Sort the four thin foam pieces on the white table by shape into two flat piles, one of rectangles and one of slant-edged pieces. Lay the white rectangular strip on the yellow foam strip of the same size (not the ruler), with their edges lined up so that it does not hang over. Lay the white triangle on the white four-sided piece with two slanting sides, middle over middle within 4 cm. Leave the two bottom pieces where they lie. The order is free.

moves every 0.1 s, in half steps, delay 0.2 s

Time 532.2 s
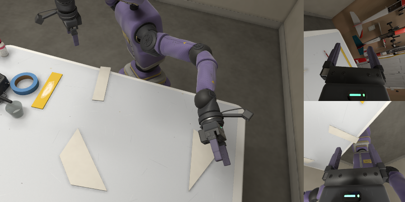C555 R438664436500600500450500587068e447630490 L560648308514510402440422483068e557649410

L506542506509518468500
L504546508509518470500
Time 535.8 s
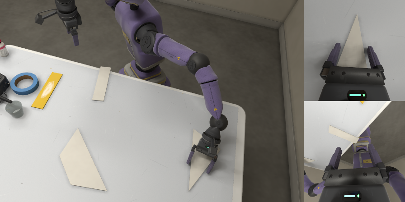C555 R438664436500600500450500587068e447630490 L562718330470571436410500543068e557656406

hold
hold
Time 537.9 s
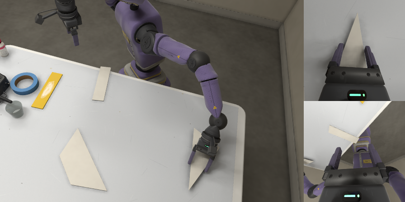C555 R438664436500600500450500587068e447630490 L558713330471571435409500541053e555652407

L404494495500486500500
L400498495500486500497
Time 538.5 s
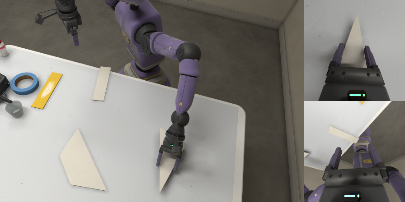C555 R438664436500600500450499587068e447630490 L529712327482571431403500526051e545643404

L402496495500484500500
L402496495500484500497e387500482
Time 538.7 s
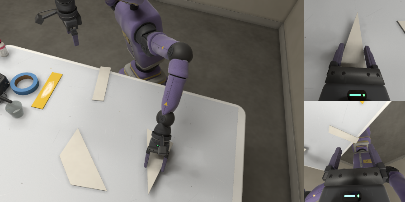C555 R438664436500600500450499587068e447629490 L515712326487571430402500519050e532641400

L402498495500486502500e380510492
L408500495500486502497e376518502
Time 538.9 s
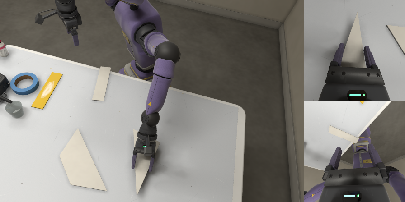C555 R438664436500600500450499587068e447629490 L507711325491571430401501514050e526640399

L410500497498488502500e410528499
L408502497498488502497e456538489
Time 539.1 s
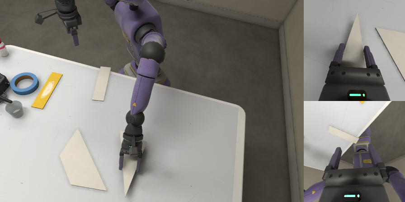C555 R438664436500600500450499587068e447630490 L496712324495571430400501508049e514640399

L406504499500486500500e477552479
L408504497500486500497e473566479
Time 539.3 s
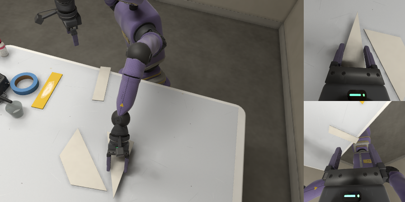C555 R437664436500600500450500587068e447629490 L485712323498571429400501503049e503642399

L412502495498486502500e458576487
L430500498498488502500e456572495
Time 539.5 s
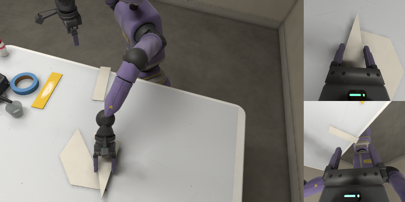C555 R438664436500600500450500587068e447629490 L474713323502571430400501498048e500647397

Re498506490 L454498500500492502497e464562499
L476496501e476544501
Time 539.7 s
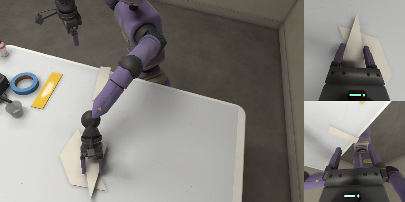C555 R438664436500600500450500587068e447630490 L465714322506571430400501493047e496655396

Le488524500
L502496504498500500497
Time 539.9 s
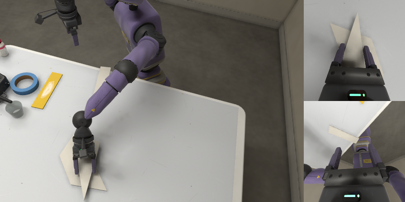C555 R438664436500600500450500587068e447629490 L460714321507572431401500490047e492662396

hold
hold
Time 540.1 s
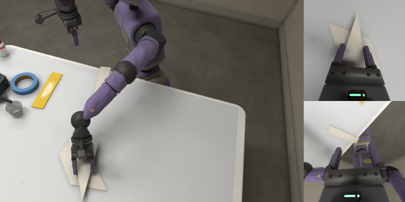C555 R438664436500600500450500587068e447629490 L460714321507571430401500490046e492662396

L504496506498500502497
hold
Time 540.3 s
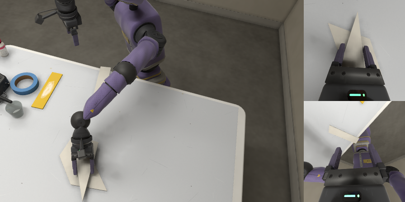C555 R438664436500600500450500587068e447629490 L460714321508571430401501490046e491663396

L504498506500500500500
L504502508500500500497
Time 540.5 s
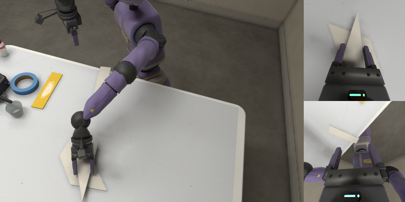C555 R438664436500600500450500587068e447629490 L460714321507571430401500490045e492662396

L502506508
L502508508
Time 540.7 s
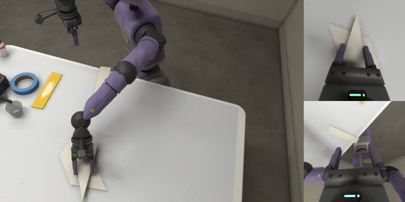C555 R438664436500600500450500587068e447629490 L460715321507571430401500490045e491662396

L502506508498500500497
hold
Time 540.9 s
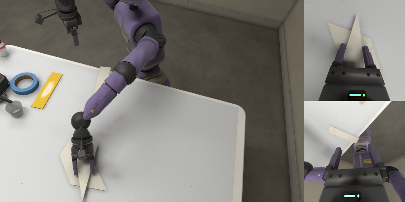C555 R438664436500600500450500587068e447629490 L460716321507571430401500490044e491663396

L504498508500500500524
hold
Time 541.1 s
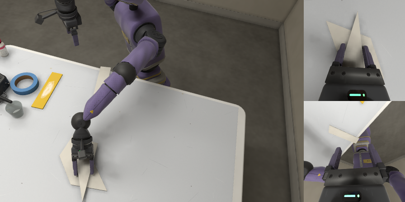C555 R438664436500600500450500587068e447629490 L459717321507570429401500490044e491663396

L504496506
hold
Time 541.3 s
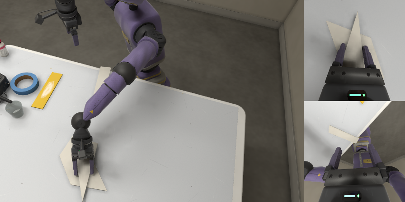C555 R438664436500600500450500587068e447629490 L459717321507571430401500490045e491663396

hold
hold
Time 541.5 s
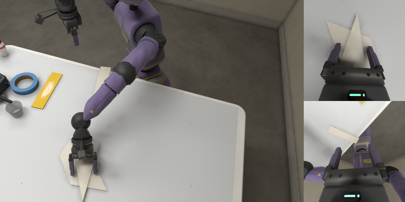C555 R438664436500600500450500587068e447629490 L459717321507571430401500490068e491663396

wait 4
L506496508e500510496
L508496510e506506496
hold
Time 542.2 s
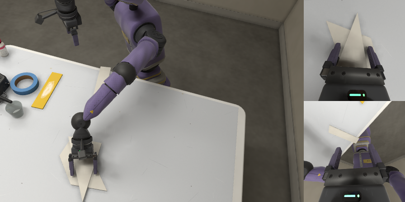C555 R438664436500600500450500587068e447629490 L459717321507571430401500490068e491663396

hold
hold
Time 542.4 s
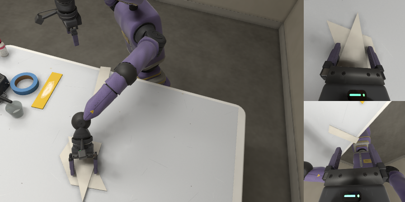C555 R438664436500600500450500587068e447629490 L460716322507571430401500490068e493663395

hold
R508510506498494502500 L504480510
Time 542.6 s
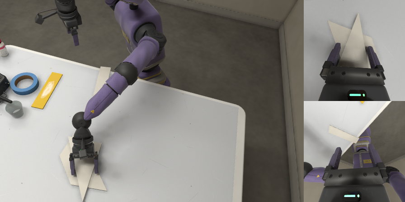C555 R438664436500600500450500587068e447629490 L460716322507571430401500490068e492663395

R514522508496486504500 L508460514e514480498
R520534513494478506500 L521446533500498500500e538460493
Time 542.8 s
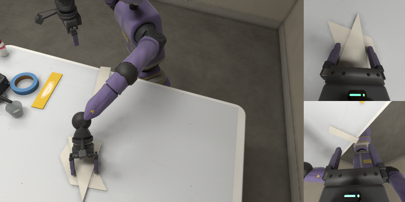C555 R438665436499600500448500586068e447629491 L460715322507571430401500490068e493662395

R526546513494472508500 L532440551e558444496
R530552513494470508500 L538440565
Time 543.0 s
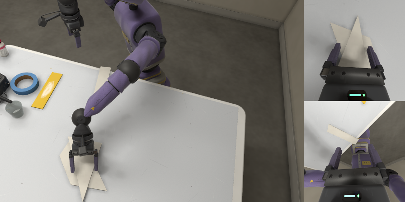C555 R439667436498600498444500583068e446628492 L461711323507571430401500489068e495660395

R528554513492468508500 L544446572
R528554513490466508500 L542450569
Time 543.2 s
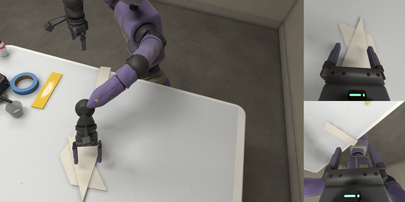C555 R442673437495600496435500576068e445627496 L464704329507571429401499489068e502652394

R530552511490466508500 L538456561
R530554511492468508500e494504504 L530468547
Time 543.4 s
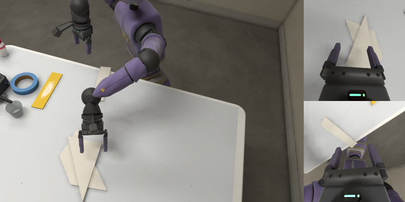C555 R446681439492599490424500564068e443628499 L470697339507570429401499490068e514643396

R530554511490468506500 L521478531
R530554511490468506500 L511488516
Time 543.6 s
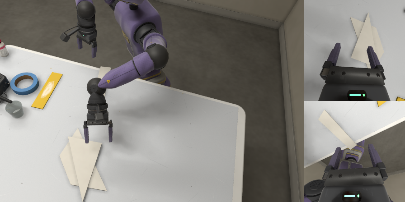C555 R449686439491599487418500557068e442628500 L472694343507570429401499490068e517642397

R530554511490468504500
R532554511490466504500
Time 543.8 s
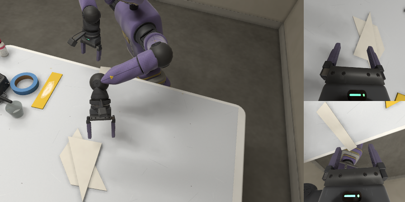C555 R452692440490598482411500546068e442628501 L474692346507570429401499489068e520640398

R532552511488466504500
R532550511488468504500e503504484 L504498504
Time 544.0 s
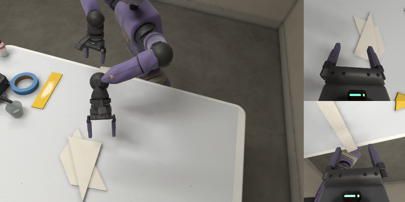C555 R455698441491597477406500535068e441629500 L474692346508571430401500489068e521640398

R530548513490472502500e507504480
R524538511492476500500
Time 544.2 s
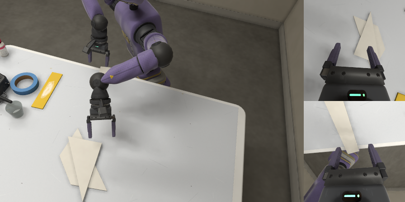C555 R459706442494595470402499519068e441629498 L474692346508571430401500489068e521640398

R516526509494484500500e490516488
R510512506498492500500
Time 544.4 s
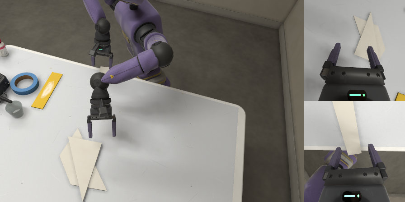C555 R462710443497594467400500510068e442630497 L474692346508571430401500489068e521640398

hold
hold
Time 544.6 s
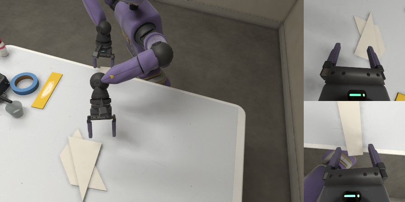C555 R463712444498594466400500507068e441630496 L474692346508571430401500489068e521640398

hold
hold
hold
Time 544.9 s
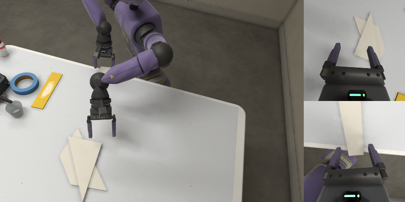C555 R463712444498594466400500506068e441631496 L474692346508571430401500489068e521640398

L500498500
hold
hold
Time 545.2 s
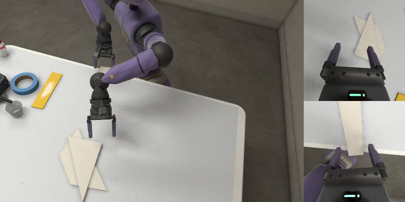C555 R463712444498594466400500506068e441631496 L474692346508571430401500489068e521640398

hold
R500512504498500500500 L502498502
R500524502
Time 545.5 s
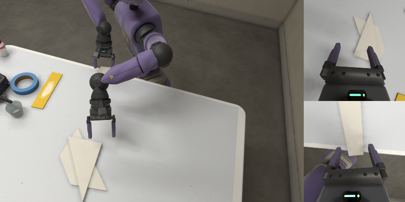C555 R463712444498594466400500506068e441631496 L474692345508571430401500489068e521640398

R502526502
R502524502
